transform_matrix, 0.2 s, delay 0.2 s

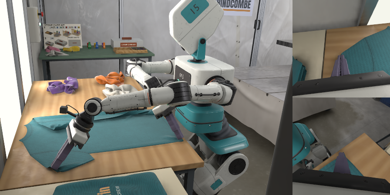R 231 221 19, -40 39 -83, 70 71 0, 0. L 757 334 19, 57 4 -82, 7 -100 0, 2. Base. Camera 688 1273 606, -26 -91 -34, -96 26 3
right matrix: -0.586 0.702 -0.404 0.231 0.582 0.712 0.393 0.221 0.563 -0.005 -0.826 0.019; gripper: 0.000
left matrix: 0.818 0.072 0.571 0.757 0.059 -0.997 0.043 0.334 0.573 -0.002 -0.820 0.019; gripper: 0.002
base: 0.000 0.000 0.000

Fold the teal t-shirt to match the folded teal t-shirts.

right matrix: -0.586 0.702 -0.404 0.235 0.582 0.712 0.393 0.217 0.563 -0.005 -0.826 0.029; gripper: 0.020
left matrix: 0.824 0.071 0.562 0.757 0.058 -0.997 0.040 0.333 0.564 -0.001 -0.826 0.012; gripper: 0.000
